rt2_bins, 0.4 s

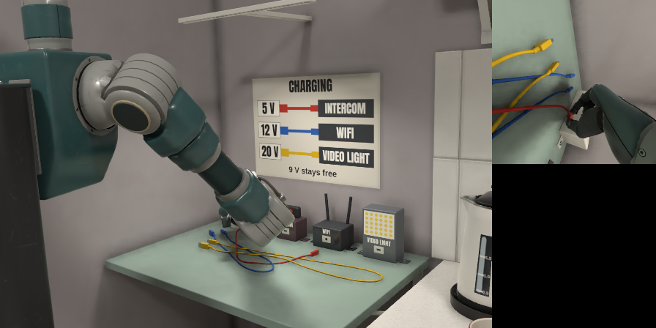R 698 -67 35, 66 -20 -73, 27 96 -2, 2, tips 15 35 124, 16 60 125, 7 45 63, -10 43 56, -22 41 51. Base. Camera -595 -589 455, 92 36 -17, 35 -93 -5

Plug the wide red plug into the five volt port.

0 132 126 128 129 125 128 255 128 128 128 128 128 128 128 128 128 128 128 128 128 128 128 128 128 128
